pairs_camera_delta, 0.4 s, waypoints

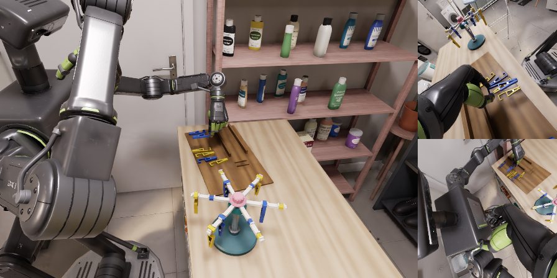R -280 -126 559, -84 45 32, 39 9 91, 49, tips 15 15 124, 21 79 125, 4 79 125, -12 80 122, -27 82 110. L 9 -28 1142, -17 80 58, -17 -60 78, 7, tips 15 -31 124, 15 -62 126, 7 -44 66, -10 -42 58, -21 -40 53. Base. Camera 759, 2 -81 -59

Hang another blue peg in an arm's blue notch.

R: position x=+0 y=+0 z=+0 grip=+1 thumb thumb_x=+0 thumb_y=+0 thumb_z=+0 index index_x=+0 index_y=+0 index_z=+0 middle middle_x=+0 middle_y=+0 middle_z=+0 ring ring_x=+0 ring_y=+0 ring_z=+0 little little_x=+0 little_y=+0 little_z=+0 | L: position x=+0 y=+11 z=-100 rotation rx=-0.2 ry=+0.1 rz=+0.1 grip=-7 thumb thumb_x=+1 thumb_y=-6 thumb_z=-1 index index_x=+1 index_y=+6 index_z=-1 middle middle_x=+0 middle_y=+0 middle_z=+0 ring ring_x=+0 ring_y=+0 ring_z=+1 little little_x=+0 little_y=+1 little_z=+0 | base forward=+1 left=+1 turn_left=+0.0
